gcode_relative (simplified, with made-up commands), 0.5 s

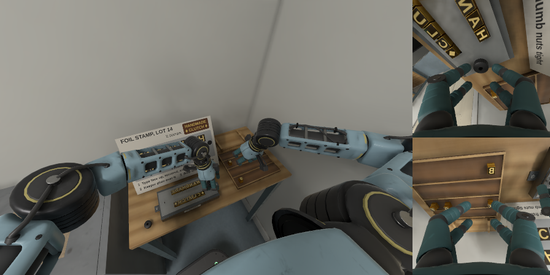R 366 -361 964, 29 -5 -96, 17 99 0, 34, tips 18 -25 131, 19 25 131, -19 25 131, -19 -25 131. L 357 -202 909, -17 -23 -96, 81 -58 0, 34, tips 19 25 131, 19 -25 131, -19 -25 131, -19 24 131. Base. Head -28 45. Camera 125 -42 1460, 62 -34 -71, -48 -88 0

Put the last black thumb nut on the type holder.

T1 G91 G1 X9.1 Y94.8 Z-11.9 A0.0 B0.0 C0.0 S33.6
T2 G91 G1 X-2.8 Y82.6 Z25.2 A-0.3 B0.1 C9.4 S34.0
